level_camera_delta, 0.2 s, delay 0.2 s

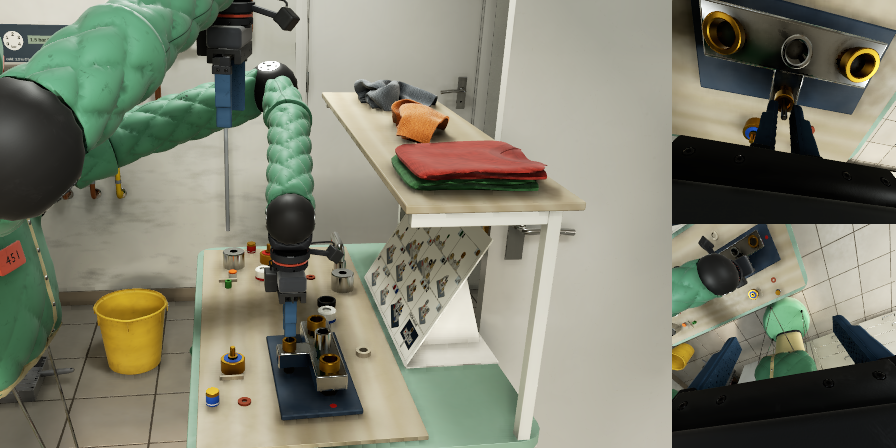R -145 217 1055, 0 100 0, -3 0 -100, 110. L -64 639 1189, 0 100 0, 15 0 -99, 16. Camera 1593, 1 35 94, 100 -3 0

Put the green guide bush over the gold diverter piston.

R500500499500500500500 L492477519500495500514
